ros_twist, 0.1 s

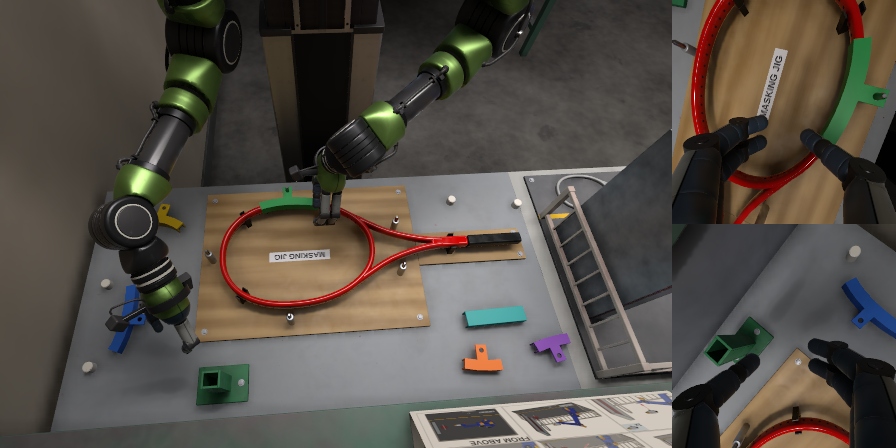R 468 -295 126, 29 -16 -94, -70 -71 -10, 50, tips 0 -34 146, 12 33 147, -12 33 147. L 220 -25 100, 25 -22 -94, -96 -20 -21, 33, tips 0 26 146, 12 -25 147, -12 -25 147. Base. Camera 629 -35 825, -46 5 -89, 7 100 2

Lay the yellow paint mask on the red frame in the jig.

right_twist: {linear: {x: -0.146, y: -0.219, z: -0.023}, angular: {x: -0.01, y: 0.14, z: -0.55}}
right_gripper: {position: 0.050}
right_thumb: {thumb_x: 0.000, thumb_y: 0.000, thumb_z: 0.000}
right_index: {index_x: 0.000, index_y: 0.000, index_z: 0.000}
right_middle: {middle_x: 0.000, middle_y: 0.000, middle_z: 0.000}
left_twist: {linear: {x: 0.212, y: 0.133, z: 0.045}, angular: {x: -0.36, y: 0.11, z: 1.20}}
left_gripper: {position: 0.034}
left_thumb: {thumb_x: 0.000, thumb_y: 0.000, thumb_z: 0.000}
left_index: {index_x: 0.000, index_y: 0.000, index_z: 0.000}
left_middle: {middle_x: 0.000, middle_y: 0.000, middle_z: 0.000}
cmd_vel: {linear: {x: 0.000, y: 0.000}, angular: {z: 0.00}}
